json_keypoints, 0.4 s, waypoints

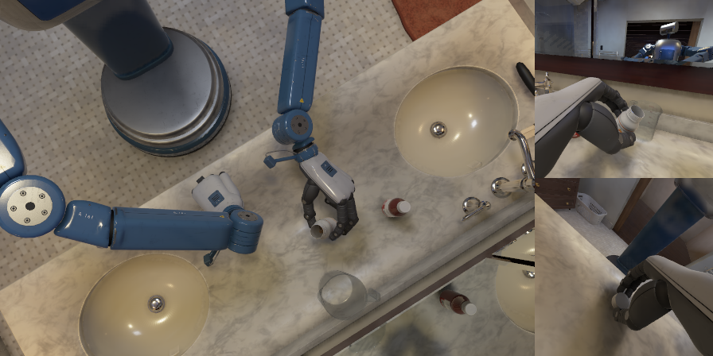R 662 -4 39, 0 0 -100, -98 -17 0, 34, tips 21 38 176, 34 92 178, 9 93 177, -14 61 79, -31 59 72. L 881 217 161, 67 -43 -61, -73 -55 -41, 43, tips 20 -33 176, 33 -96 178, 9 -97 178, -14 -61 79, -31 -59 72. Camera 780 104 1247, -8 5 -100, 52 85 0
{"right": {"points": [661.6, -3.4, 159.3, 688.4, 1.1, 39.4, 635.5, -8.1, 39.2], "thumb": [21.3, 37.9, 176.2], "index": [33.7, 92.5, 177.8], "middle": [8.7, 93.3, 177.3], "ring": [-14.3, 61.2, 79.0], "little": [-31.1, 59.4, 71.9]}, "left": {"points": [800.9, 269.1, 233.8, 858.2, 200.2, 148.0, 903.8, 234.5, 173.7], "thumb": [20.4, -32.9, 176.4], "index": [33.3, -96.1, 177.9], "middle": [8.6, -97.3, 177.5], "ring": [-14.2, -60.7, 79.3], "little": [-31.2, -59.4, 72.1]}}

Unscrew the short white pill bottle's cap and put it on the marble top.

{"right": {"points": [660.2, -2.8, 138.4, 681.0, 0.6, 18.7, 642.6, -6.4, 18.2], "thumb": [22.3, 59.9, 170.2], "index": [31.7, 81.0, 174.3], "middle": [8.8, 82.8, 173.8], "ring": [-14.5, 61.6, 78.4], "little": [-30.4, 59.1, 72.5]}, "left": {"points": [889.0, 280.2, 244.2, 961.1, 236.4, 155.6, 991.0, 265.4, 178.4], "thumb": [23.0, -64.0, 168.3], "index": [31.5, -81.9, 174.0], "middle": [8.3, -82.5, 172.5], "ring": [-14.8, -60.5, 79.6], "little": [-30.5, -58.8, 72.7]}}
